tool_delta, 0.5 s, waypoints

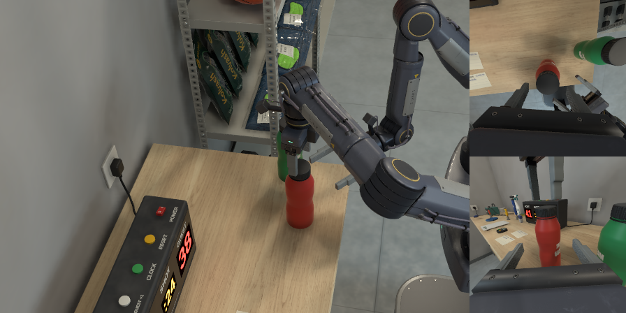R 139 1169 1096, -86 11 -50, -51 0 86, 100. L 69 1076 1055, 0 100 0, 43 0 90, 76. Camera 1305, -6 71 71, 100 8 0

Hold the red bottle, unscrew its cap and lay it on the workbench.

R502501601500499501500 L501500532500500514500
